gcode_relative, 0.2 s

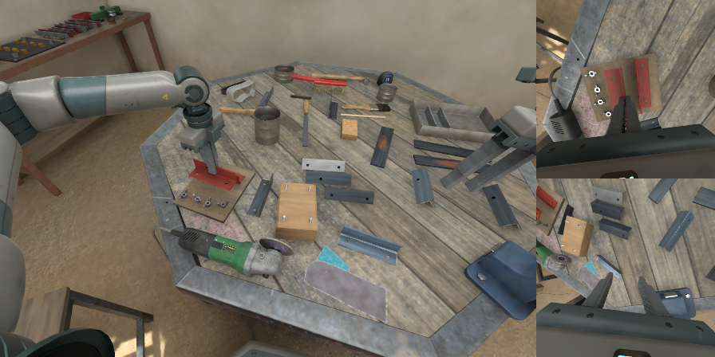R 534 -317 230, 1 27 -96, 27 -93 -26, 58. L 599 279 94, 1 -3 -100, 97 -24 1, 3. Base. Head 11 47. Camera 133 15 599, 67 13 -73, 20 -98 0

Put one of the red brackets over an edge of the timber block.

T1 G91 G1 X7.0 Y37.9 Z1.1 A9.5 B-5.3 C9.0 S58.5
T2 G91 G1 X-1.7 Y-19.7 Z15.8 A-6.5 B-2.3 C-12.4 S0.1
